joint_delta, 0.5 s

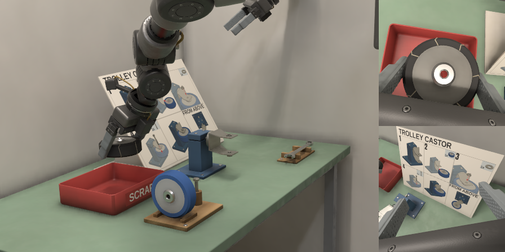R joints 122 -10 135 116 77 -25 -47, 604 -262 369, 66 39 -63, 54 -84 5, 110. L joints 84 27 -117 78 -33 -22 -53, 697 218 122, 54 -10 -83, -19 -98 0, 99. Torso joints 872. Base. Camera -53 1321 472, 44 -87 -22, -89 -45 -4

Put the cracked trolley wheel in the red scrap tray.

R500501500500501500499500 L466480503415530511494490 B500500500
